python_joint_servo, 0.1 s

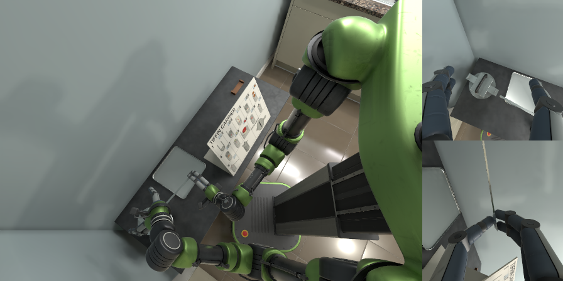R joints -53 -8 100 -46 -92 90, 449 -92 991, 78 -62 -7, 5 -4 100, 0, tips 0 -6 145, 12 11 147, -12 12 146. L joints -7 10 122 44 -93 86, 588 73 1152, 65 -16 -74, -24 -97 0, 126, tips 0 75 145, 12 -73 147, -12 -74 146. Torso joints 739. Base. Camera 316 123 1937, 6 -38 -92, -100 -5 -4
right.servo_j([-0.931, -0.139, 1.740, -0.806, -1.611, 1.571])
right.gripper.move(0.000)
right.move_thumb(0.000, -0.006, 0.145)
right.move_index(0.012, 0.011, 0.147)
right.move_middle(-0.012, 0.012, 0.146)
left.servo_j([-0.117, 0.168, 2.137, 0.776, -1.631, 1.504])
left.gripper.move(0.126)
left.move_thumb(0.000, 0.075, 0.145)
left.move_index(0.012, -0.073, 0.147)
left.move_middle(-0.012, -0.074, 0.146)
torso.move(0.739)
base.move(0.000, 0.000, 0.000)

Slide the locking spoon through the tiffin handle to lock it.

right.servo_j([-0.933, -0.134, 1.728, -0.818, -1.610, 1.581])
right.move_thumb(0.000, 0.006, 0.140)
right.move_index(0.012, 0.000, 0.142)
right.move_middle(-0.012, 0.002, 0.141)
left.move_index(0.012, -0.074, 0.146)
left.move_middle(-0.012, -0.074, 0.147)
